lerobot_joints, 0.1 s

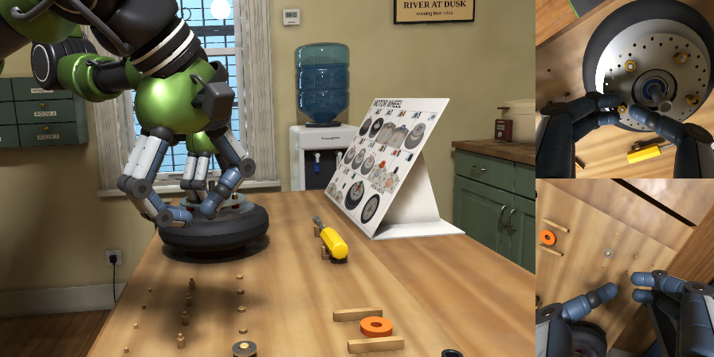R joints 33 -3 107 36 -86 119, 445 -382 169, 0 0 -100, -85 -52 0, 16, tips 0 -17 130, 12 16 131, -12 16 131. L joints -45 13 78 -39 -99 -80, 447 -51 107, 1 -1 -100, 52 86 0, 9, tips 0 14 129, 12 -12 131, -12 -12 131. Torso joints 837. Base. Camera 486 -800 284, 7 98 -18, 100 -8 -4
{"right_j1.pos": 33.0, "right_j2.pos": -2.6, "right_j3.pos": 107.3, "right_j4.pos": 35.5, "right_j5.pos": -85.8, "right_j6.pos": 118.9, "right_grip.pos": 13, "right_thumb_x.pos": 0.0, "right_thumb_y.pos": -17.2, "right_thumb_z.pos": 129.6, "right_index_x.pos": 11.5, "right_index_y.pos": 15.6, "right_index_z.pos": 130.6, "right_middle_x.pos": -11.5, "right_middle_y.pos": 15.7, "right_middle_z.pos": 130.8, "left_j1.pos": -45.1, "left_j2.pos": 13.0, "left_j3.pos": 78.2, "left_j4.pos": -39.1, "left_j5.pos": -99.3, "left_j6.pos": -79.6, "left_grip.pos": 7, "left_thumb_x.pos": 0.0, "left_thumb_y.pos": 13.6, "left_thumb_z.pos": 129.4, "left_index_x.pos": 11.5, "left_index_y.pos": -12.2, "left_index_z.pos": 131.0, "left_middle_x.pos": -11.5, "left_middle_y.pos": -12.5, "left_middle_z.pos": 130.7, "t1.pos": 837.4, "forward.pos": 0.0, "left.pos": 0.0, "turn_left.pos": 0.0}

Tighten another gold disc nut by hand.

{"right_j1.pos": 33.0, "right_j2.pos": -2.7, "right_j3.pos": 107.4, "right_j4.pos": 35.5, "right_j5.pos": -85.8, "right_j6.pos": 118.9, "right_grip.pos": 13, "right_thumb_x.pos": 0.0, "right_thumb_y.pos": -16.7, "right_thumb_z.pos": 129.9, "right_index_x.pos": 11.5, "right_index_y.pos": 15.5, "right_index_z.pos": 130.7, "right_middle_x.pos": -11.5, "right_middle_y.pos": 16.0, "right_middle_z.pos": 130.9, "left_j1.pos": -44.9, "left_j2.pos": 14.2, "left_j3.pos": 76.7, "left_j4.pos": -38.6, "left_j5.pos": -102.4, "left_j6.pos": -76.1, "left_grip.pos": 7, "left_thumb_x.pos": 0.0, "left_thumb_y.pos": 14.3, "left_thumb_z.pos": 129.2, "left_index_x.pos": 11.5, "left_index_y.pos": -12.1, "left_index_z.pos": 131.1, "left_middle_x.pos": -11.5, "left_middle_y.pos": -12.3, "left_middle_z.pos": 130.7, "t1.pos": 837.4, "forward.pos": -0.1, "left.pos": 0.0, "turn_left.pos": 0.0}
